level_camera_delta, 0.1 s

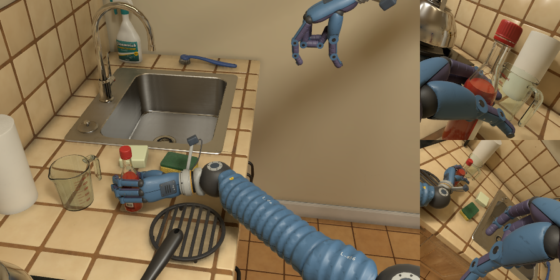R 243 385 852, 0 100 0, -99 0 15, 46, tips 15 -1 143, 15 84 142, 7 35 80, -9 31 70. L -216 674 793, -80 27 54, 59 18 79, 37, tips 15 -15 144, 23 -67 142, 6 -67 142, -11 -67 137. Camera 747, 0 58 82, 100 0 0

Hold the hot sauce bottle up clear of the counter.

R500500500500500500501t500500500i500500500m500500500r500499500 L500500500500500500499t500501500i500499500m500505500r500505500
